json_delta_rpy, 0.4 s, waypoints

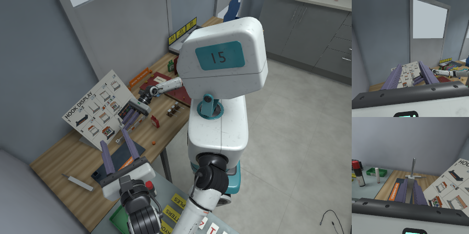R 510 -53 181, 46 85 -26, 88 -47 0, 19. L 358 208 518, 58 -81 -7, -80 -59 14, 60. Base. Camera 106 470 1012, 13 -59 -79, -99 -15 -5

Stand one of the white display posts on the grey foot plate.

{"right": {"position": {"x": 0.0, "y": -0.4, "z": -10.2}, "grip": 0.00}, "left": {"position": {"x": -0.1, "y": 0.1, "z": 0.0}, "rotation": {"roll": -0.1, "pitch": -0.1, "yaw": 0.1}}}
